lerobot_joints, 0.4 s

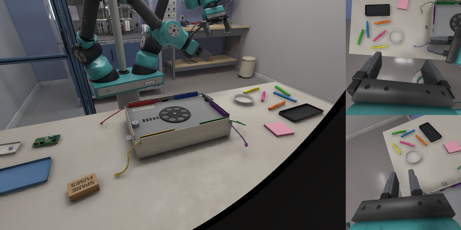R joints -34 43 110 -57 -18 -156, 606 218 222, 33 78 -53, 92 -39 0, 26. L joints -3 4 126 -55 20 -154, 555 326 317, 61 -2 -79, -25 -95 -16, 94. Camera 1254 -341 422, -74 43 -52, 51 86 -1
{"right_j1.pos": -34.3, "right_j2.pos": 43.1, "right_j3.pos": 110.0, "right_j4.pos": -56.7, "right_j5.pos": -18.4, "right_j6.pos": -156.0, "right_grip.pos": 28, "left_j1.pos": -3.0, "left_j2.pos": 3.7, "left_j3.pos": 126.2, "left_j4.pos": -55.3, "left_j5.pos": 20.2, "left_j6.pos": -153.7, "left_grip.pos": 100}

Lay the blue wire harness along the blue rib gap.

{"right_j1.pos": -34.5, "right_j2.pos": 42.8, "right_j3.pos": 110.1, "right_j4.pos": -56.6, "right_j5.pos": -18.2, "right_j6.pos": -155.9, "right_grip.pos": 28, "left_j1.pos": -3.0, "left_j2.pos": 3.7, "left_j3.pos": 126.2, "left_j4.pos": -55.4, "left_j5.pos": 20.2, "left_j6.pos": -153.6, "left_grip.pos": 100}
